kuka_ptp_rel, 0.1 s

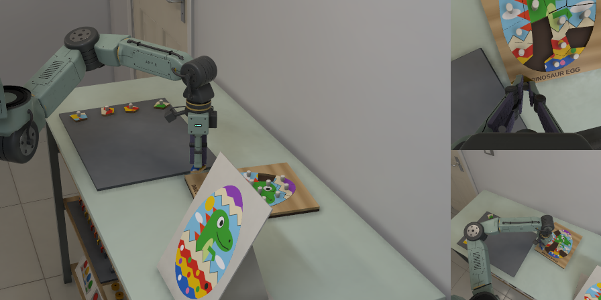R joints -50 107 84 108 -108 -90 -37, 687 -50 903, -1 0 -100, -37 -93 0, 9. Torso joints 610. Base. Camera 126 -1505 1766, 35 81 -47, 92 -39 2

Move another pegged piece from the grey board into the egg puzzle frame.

PTP_REL {A1 1.73, A2 0.02, A3 0.70, A4 -1.07, A5 0.25, A6 0.02, A7 -2.02}
GRIP(0.4)
